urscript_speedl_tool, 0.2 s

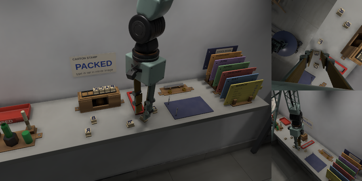R 40 521 592, 0 100 0, -68 0 73, 37. Camera 578, 1 58 81, 100 -2 0

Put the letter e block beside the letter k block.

speedl(in_tool([0.000, -0.001, 0.040, 0.00, 0.00, -0.04]), a=5)
rq_move(202)
